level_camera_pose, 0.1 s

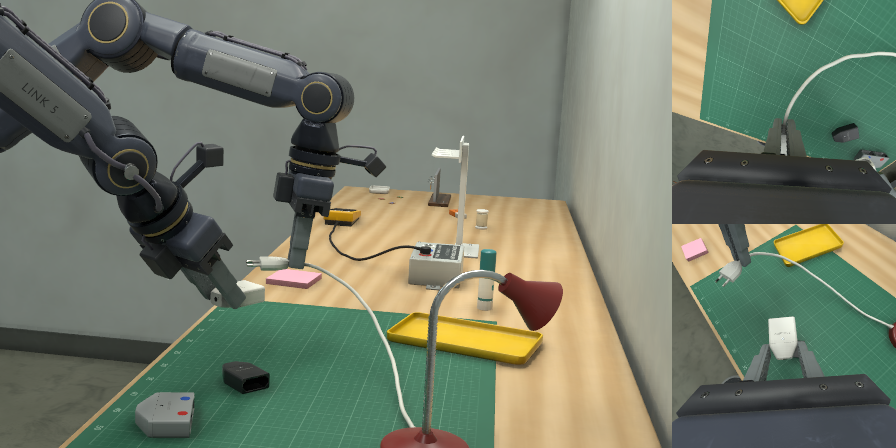R -125 303 1066, 44 77 47, 73 1 -69, 39. L -43 305 1253, -14 99 -2, 17 0 -99, 7. Camera 422, 1 20 98, 100 -4 0
R469576517544577547573501431039 L489576563486599498517500401007

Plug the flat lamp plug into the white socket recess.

R469576517544577547573501431029 L492576553488599493551500414000
